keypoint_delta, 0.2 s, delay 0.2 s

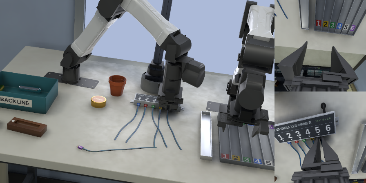R 175 733 1334, 1 100 6, 99 0 -13, 9. L 336 630 1052, 1 100 2, 98 -1 -20, 75. Camera 750, 4 46 89, 100 -10 0

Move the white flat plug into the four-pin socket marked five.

R500500500486500501515500497 L500500500
